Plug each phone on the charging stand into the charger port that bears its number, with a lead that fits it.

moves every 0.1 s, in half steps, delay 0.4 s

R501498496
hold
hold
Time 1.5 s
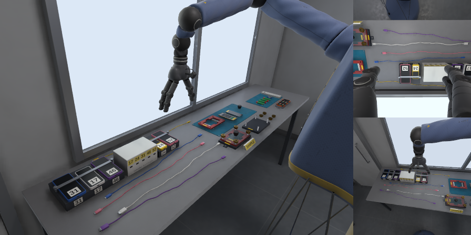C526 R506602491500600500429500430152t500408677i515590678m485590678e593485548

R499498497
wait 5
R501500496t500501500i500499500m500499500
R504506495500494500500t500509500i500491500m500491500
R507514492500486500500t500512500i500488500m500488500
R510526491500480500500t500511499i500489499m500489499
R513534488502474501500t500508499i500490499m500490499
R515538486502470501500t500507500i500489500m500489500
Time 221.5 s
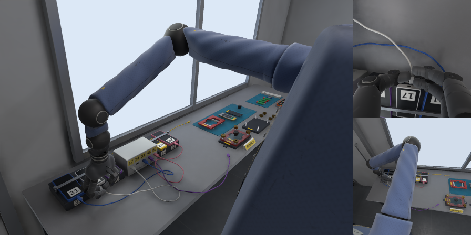C526 R435669418491599513437505422001t500486659i515508659m485513661e504532477

R506498500495502509500
R506498500497502509500
R503498499498502506500
R498498499499502504500
R498498499
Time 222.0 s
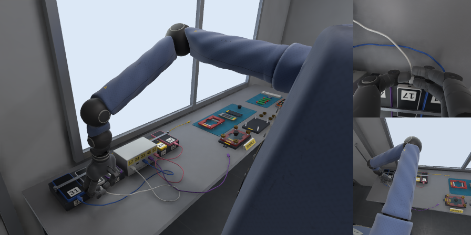C526 R435669418489599511436501423001t500486659i515508659m485513661e507532480

hold
hold
R497496503
R492496506
hold
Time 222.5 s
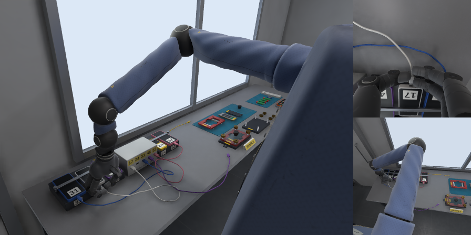C526 R435669418484598510435497424001t500486659i515508659m485513661e509533482

R498498499
R498500499
R497500501
R497502501
R497502501
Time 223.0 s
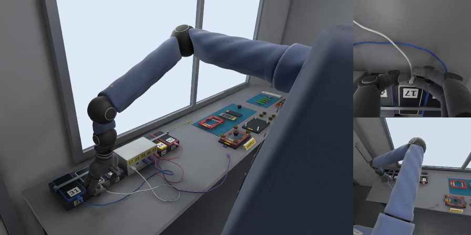C526 R434668420484598510435497424001t500486659i515508659m485513661e509533482

R496502499
R496502501
hold
hold
hold
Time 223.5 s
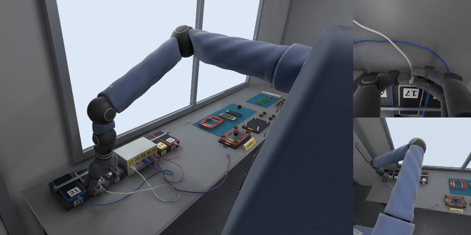C526 R433669420484598510435497424001t500486659i515508659m485513661e509534482

hold
hold
hold
hold
hold
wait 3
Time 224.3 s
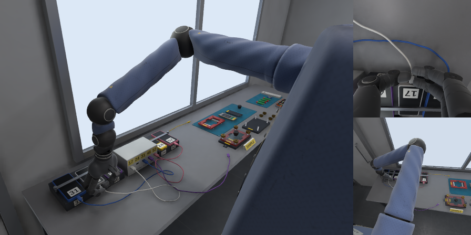C526 R433670421484598510435497424001t500486659i515508659m485513661e509534482

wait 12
R499498497
hold
hold
hold
hold
R499498497
hold
hold
hold
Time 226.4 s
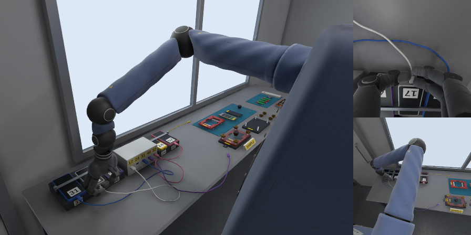C526 R433670421484598510435497424001t500486659i515508659m485513661e509534482

hold
hold
hold
hold
hold
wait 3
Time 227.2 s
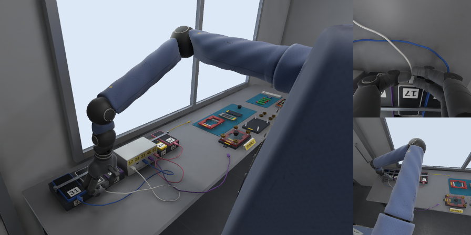C526 R433670421484598510435497424001t500486659i515508659m485513661e509534482

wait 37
R498498499498500499500
R496496499i500497498m500492496
R496496501499500502500t500506496
R495498502
R495498502
hold
R496498501499500502500
hold
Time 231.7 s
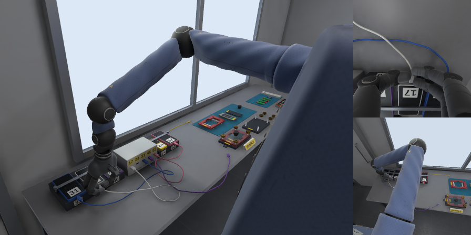C526 R432670421484598509435496424001t500486658i515507659m485513661e510534483

R497498501500500500500
hold
hold
hold
hold
